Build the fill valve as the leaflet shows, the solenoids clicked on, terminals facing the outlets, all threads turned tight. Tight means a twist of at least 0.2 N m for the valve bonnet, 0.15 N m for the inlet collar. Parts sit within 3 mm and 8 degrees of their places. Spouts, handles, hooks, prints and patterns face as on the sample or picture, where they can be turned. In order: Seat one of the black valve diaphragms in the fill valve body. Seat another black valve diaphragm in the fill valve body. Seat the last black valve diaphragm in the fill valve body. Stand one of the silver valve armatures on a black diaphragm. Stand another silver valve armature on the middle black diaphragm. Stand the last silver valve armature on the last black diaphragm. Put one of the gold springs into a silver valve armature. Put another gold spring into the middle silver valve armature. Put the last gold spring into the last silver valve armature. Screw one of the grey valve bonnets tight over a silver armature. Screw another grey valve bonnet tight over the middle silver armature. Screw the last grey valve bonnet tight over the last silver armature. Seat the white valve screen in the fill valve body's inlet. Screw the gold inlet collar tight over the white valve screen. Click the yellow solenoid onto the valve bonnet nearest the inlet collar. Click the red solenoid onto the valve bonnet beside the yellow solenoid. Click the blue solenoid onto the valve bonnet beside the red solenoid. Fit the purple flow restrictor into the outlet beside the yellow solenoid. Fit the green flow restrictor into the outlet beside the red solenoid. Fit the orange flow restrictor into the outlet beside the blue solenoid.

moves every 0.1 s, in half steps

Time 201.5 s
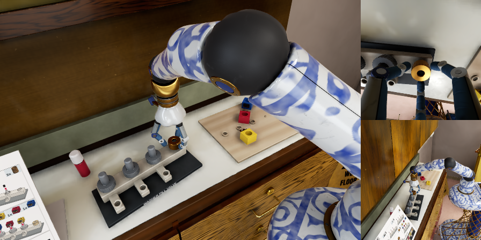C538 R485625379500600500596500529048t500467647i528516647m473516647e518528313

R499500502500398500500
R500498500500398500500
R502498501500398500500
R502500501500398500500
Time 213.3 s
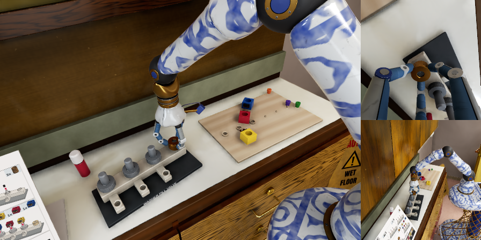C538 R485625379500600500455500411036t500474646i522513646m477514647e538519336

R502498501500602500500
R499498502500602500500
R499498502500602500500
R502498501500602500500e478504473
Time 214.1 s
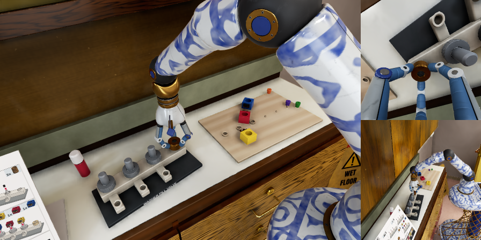C538 R485625379499600500410500544035t500475646i522512647m478514646e530521326

R502498501500602500500
R502498501500602500500
R502498501500600500500
R502498501500602500500i482492491
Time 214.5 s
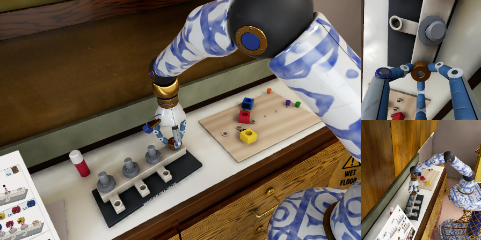C538 R484625379500600500467500594035t500474646i522512647m477513646e526522322

R502498501500602500500e477512475
R502498501500602500500
R503498499500602500500
R503498499500602500500
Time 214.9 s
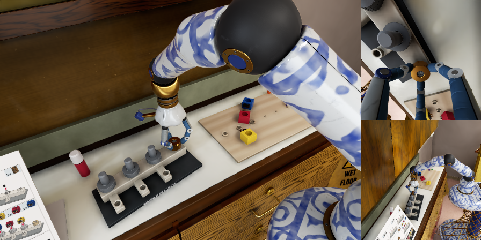C538 R485626379500600500551501586035t500474646i522512646m477513646e522525318

R503498499500602500500
R503498499500602500500
R503496499500602500500
R501498498500598500500e477522475
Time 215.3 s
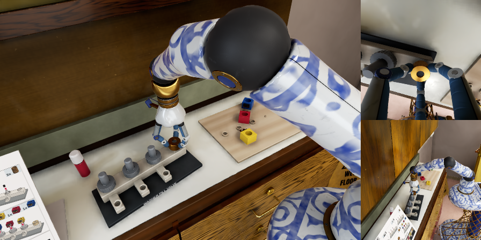C538 R485626379500600499597501526035t500474646i522512646m477513646e518529314

R501498498501584498500
R501496498501562498500
R501496498500532500500
R501498498500510500500t500511496i485494494m514490494
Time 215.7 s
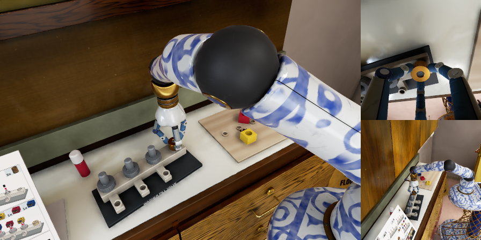C538 R485626379500600500598500480035t500474646i522512646m477513646e515532311

Rt500509497i487495495m512491495
Rt500511496i485494494m514490494
Rt500509497i488495495m511492495
Rt500503499i496498499m504497499
R501498498500498500500t500499500i501500500m499500500
R501498498500496500500t500499500i501501500m499501500
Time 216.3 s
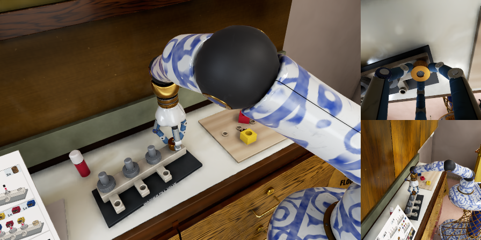C538 R485626379500600500598500478037t500473647i523513647m477513647e515532311

R500498500500492500500t500498500i501501500m498501500
R500498500500474500500t500498500i501501500m498501500
R500500500500452500500t500496499i502502499m497502499
R502500501500428500500t500498499
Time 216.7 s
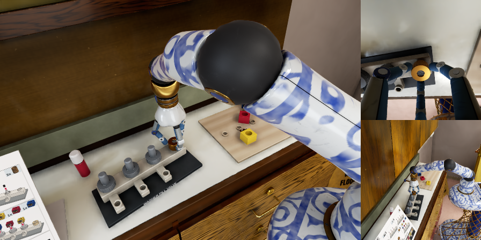C538 R485625379500600500600500499043t500470647i525514647m474515647e516531312

R502498501500410500500t500499500i503502500m498501500
R500498500500404500500i502501500
R500500500500402500500
R500500500500402500500t500499500
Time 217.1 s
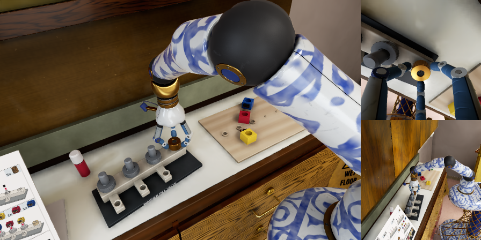C538 R485625379500600500577500564047t500469646i527516646m472516647e520526316

R500498500500402500500e517486517
R500498500500402500500
R500500500500402500500
R502500501500402500500
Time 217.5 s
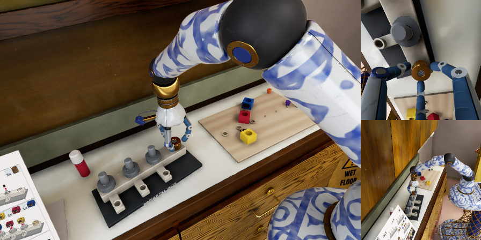C538 R485625379500600500521500598048t500468646i527516646m472516647e524523320

R502500501498400499500
R500500500498402499500
R499498502500402500500e515492516
R500498500500402500500
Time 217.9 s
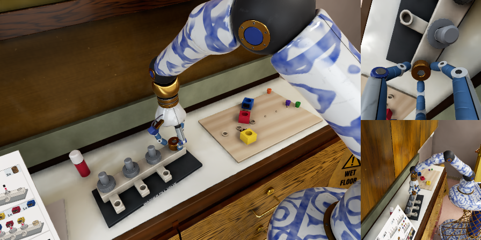C538 R485625379500600500441500581048t500468646i527516646m472516647e528521325

R501500498500402500500
R500500500500402500500
R500500500500400500500
R500500500500400500500
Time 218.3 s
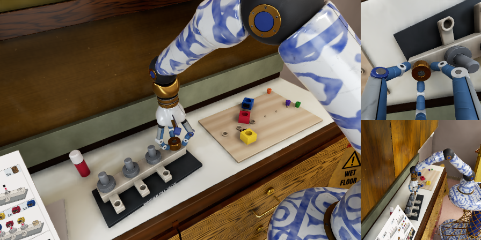C538 R485625379500600500402500518048t500468646i527516646m472516647e532520329

R502500501500404500500
R500498500500420500500
R500498500500440500500t500502500i498499500m503499500
R500500500500468500500t500504500i496498500m505498500
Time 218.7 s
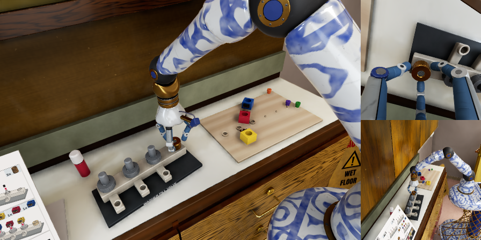C538 R485625379500600500409500459047t500468646i527516646m473515647e536519333

Rt500504500m505497500
Rt500504500i496497500m505497500
Rt500504500i496497500m501499499
Rt500504500i500499500m500500499
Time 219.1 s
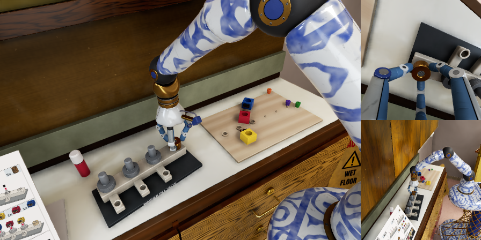C538 R485625379500600500411500455038t500473646i523513647m476514647e536519333

Rt500502500
R500500500500504500500t500504498i493496497m509495497
R500500500500522500500t500508496i486492494m515491494
R500500500500542500500t500512495i481490492m519489492e488502485
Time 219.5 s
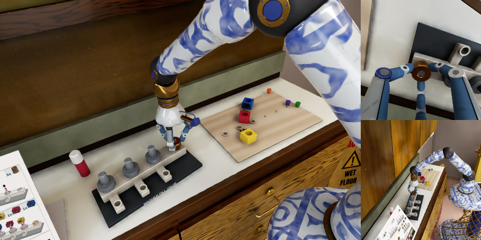C538 R485626379500600500406500465036t500475646i523513646m477513646e535519333

R500498500500564500500
R500498500500582500500
R502498501500590500500
R502498501500590500500
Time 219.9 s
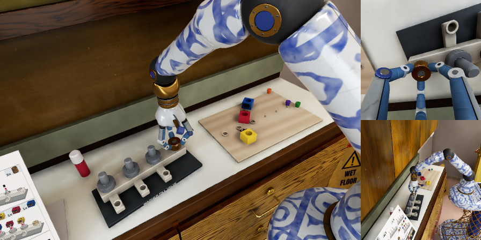C538 R485626379500600500402500518035t500475646i523512646m478513646e532520329

R500498500500588500500
R500498500500586500500
R500498500500572500500i481493492m515489493
R500498500500554500500
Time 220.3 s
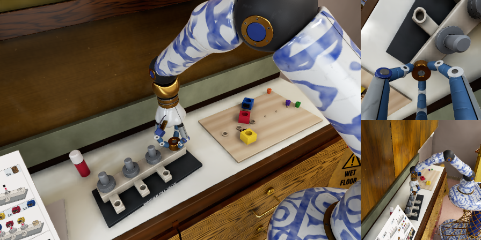C538 R485626379500600499434500575035t500475646i525509646m480516646e529521326

R500498500500532500500i479497492m513486493
Ri478500492m513484493
hold
Ri477502491m512482492
R502498501500500500500t500509497i483498494m511490495
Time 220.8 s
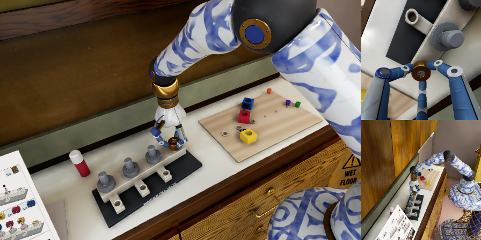C538 R485626379500600500440500580035t500475646i525507646m480516647e528521325

R502498501500496500500t500503499i494500499m503495499
R502498501500492500500t500499500i501500500m500501500
R500500500500488500500t500499500i501501500m499501500
R500498500500488500500t500498500i501501500m498501500
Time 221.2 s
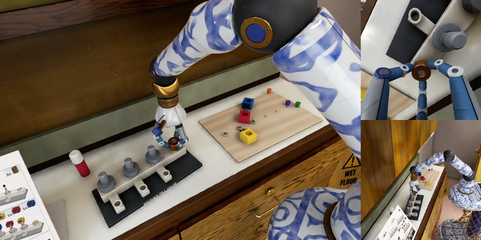C538 R485625379500600500435500576039t500473646i527508647m479517647e529521325

R500488500t500498500i501501500m498501500
R504474501500496500500t500496500i503502500m497502500
R512460502500490500500
R527454503500480500500t500499500i501503500m497500500
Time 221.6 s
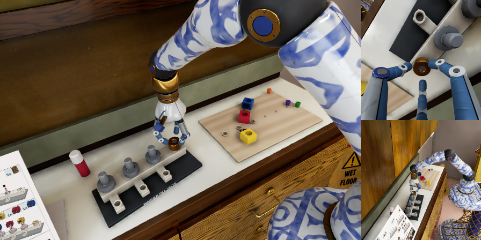C538 R486620379500600500431500572045t500470646i529510647m476519647e531519325

R554462509500462500500t500494500i504507500m493501500e540466495
R582476514500444500500t500493500i504508500m492500500e551464501
R595490515500430500500
R596498515501420498500
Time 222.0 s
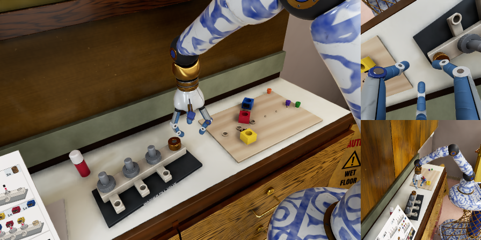C538 R502615382499600500408499539058t500463646i533517647m469519647e542511325

R593504514499416497500
R591506513499416497500
R591506513501416498500
R589506513500416500500
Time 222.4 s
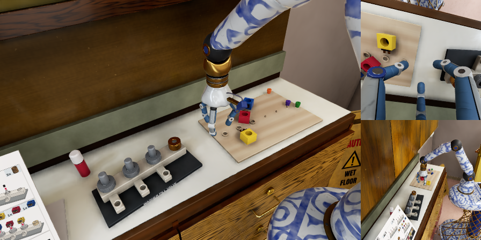C538 R522616385499600500403500477060t500462646i533518647m468519647e555506327

R593510514498416499500
R595516515501422498500
R586524514501434498500
R571532510501448498500
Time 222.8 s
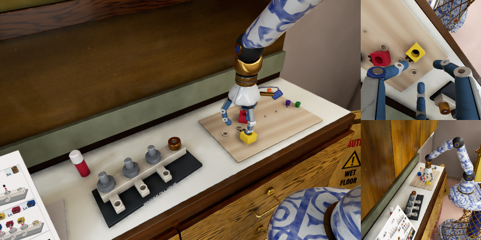C538 R540619388499600500427499431060t500462646i533518647m468519647e564504330

R544532507501466498500
R520526503500482500500
R504514499500492500500
R500504500
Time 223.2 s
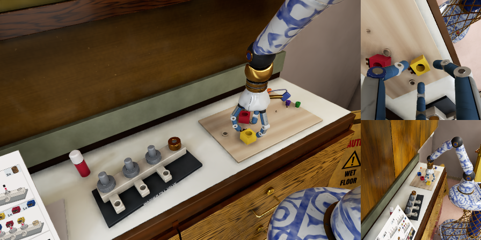C538 R548625389499600500445499417060t500462646i533518647m468519647e566505334

hold
R500500500
hold
R500506500
R498514499500502500500
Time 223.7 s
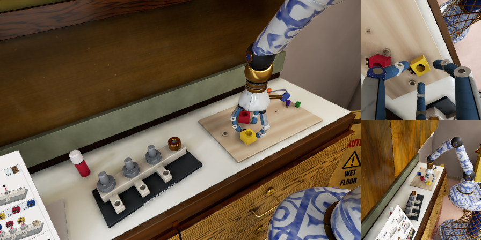C538 R548625389500600500445500417060t500462646i533518647m468519647e565506334

R498524499
R498530499500502500500
R498524499
R500516500t500502500i497499499m503498499
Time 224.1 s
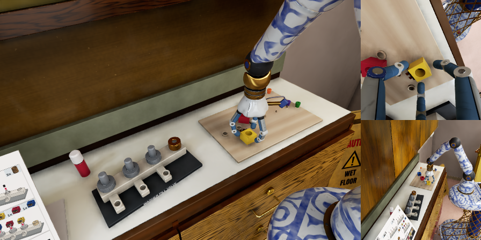C538 R547631389500600500444499417060t500462646i533518647m468519647e564508338

R500508500t500504500i495498499m505497499
Rt500504500i495498500m505497500
Rt500504500i496498500m504497500
R502500501500498500500t500504500i496498500m504497500
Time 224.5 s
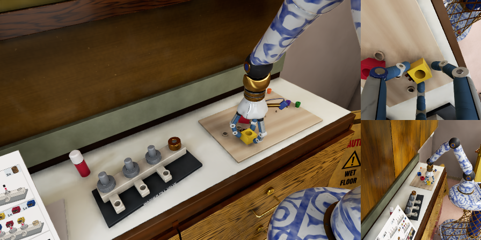C538 R547632389500600500444499417050t500467646i529516646m472516647e563508338

Rt500504500i496498500m504497500
Rt500504500i496498500m504497500
Rt500499500i496498500m499500500
Rt500499500i496498500m500500499
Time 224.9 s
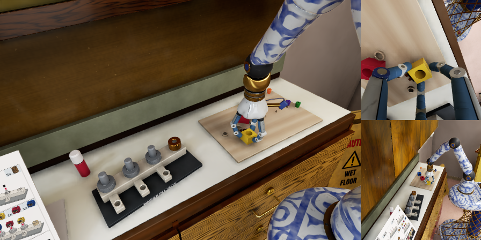C538 R547632389500600500444499417043t500469647i524514646m474515647e564508338

R500500500500498500500i496498500
Ri496498500
Ri496498500
Rt500501500i499500500
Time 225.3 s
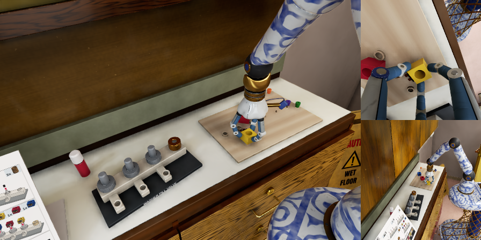C538 R547632389500600500445499416042t500468647i521512647m474515646e564508338

Rt500512496i487492493m514491494
Rt500523491i474485484m527484486
Rt500530485i467481475m535480477
Rt500528486i469482477m533481478
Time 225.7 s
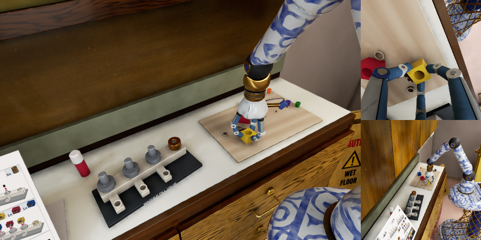C538 R547632389500600500445499416035t500471646i517510645m477514645e564508338

Ri470483478
Rm532480479
hold
hold
R500486500
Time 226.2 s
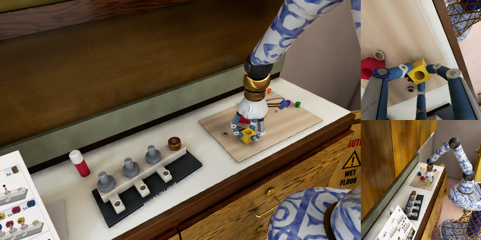C538 R547632389500600500445499416034t500472645i517510645m477514645e564508338

R500470500500502500500
R500446500500518500500
R498426499500536500500
R483420494500552500500
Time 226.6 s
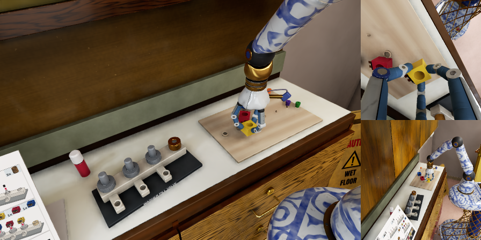C538 R547624389499600500437500422034t500472645i517510645m477514645e566504332

R465426490500564500500
R441444485500574500500
R424464481498582499500
R418482481498586499500e462506487
